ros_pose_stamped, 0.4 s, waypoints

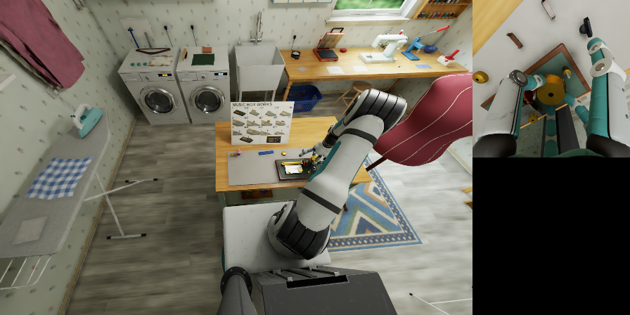R 485 -361 99, 0 0 -100, -100 3 0, 42, tips 0 -28 147, 89 -29 145, 16 23 146, -18 24 147, -90 -29 145. Base. Camera 3 193 941, 53 -5 -84, -9 -100 1
pose: {position: {x: 0.4850, y: -0.3613, z: 0.0987}, orientation: {x: 0.698, y: -0.716, z: 0.001, w: 0.001}}
gripper: {position: 0.0423}
thumb: {thumb_x: 0.0000, thumb_y: -0.0283, thumb_z: 0.1466}
index: {index_x: 0.0894, index_y: -0.0288, index_z: 0.1453}
middle: {middle_x: 0.0165, middle_y: 0.0235, middle_z: 0.1459}
ring: {ring_x: -0.0184, ring_y: 0.0243, ring_z: 0.1467}
little: {little_x: -0.0895, little_y: -0.0289, little_z: 0.1449}
base: {forward: 0.0000, left: 0.0000, turn_left: 0.000}

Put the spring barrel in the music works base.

pose: {position: {x: 0.4849, y: -0.3614, z: 0.0838}, orientation: {x: 0.698, y: -0.716, z: 0.001, w: 0.000}}
gripper: {position: 0.0277}
thumb: {thumb_x: 0.0000, thumb_y: -0.0196, thumb_z: 0.1424}
index: {index_x: 0.0894, index_y: -0.0287, index_z: 0.1453}
middle: {middle_x: 0.0145, middle_y: 0.0185, middle_z: 0.1439}
ring: {ring_x: -0.0134, ring_y: 0.0163, ring_z: 0.1427}
little: {little_x: -0.0892, little_y: -0.0288, little_z: 0.1451}
base: {forward: 0.0000, left: 0.0002, turn_left: 0.000}
